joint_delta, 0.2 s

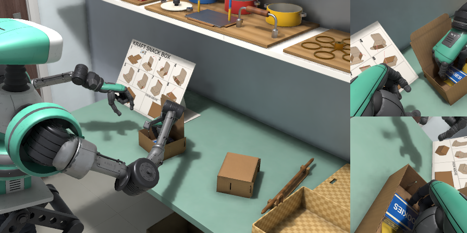R joints 58 17 -47 79 67 -73 -52, 564 14 32, 17 0 -98, 1 100 0, 27, tips 15 18 124, 15 75 125, 6 45 63, -10 43 56, -22 41 51. L joints 27 60 -23 132 43 -60 46, 490 162 129, 20 -27 -94, -96 16 -24, 22, tips 15 -21 124, 15 -73 126, 6 -43 74, -10 -40 66, -21 -39 59. Torso joints 218. Base. Camera -252 -1244 984, 50 71 -49, 82 -57 0

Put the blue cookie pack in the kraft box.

R500500500499500500500501t500499500i500501500m500500500r500500500l501499501 L500500500500500500500499t500500500i500501500m499499500r500499500l500500500 B500500500
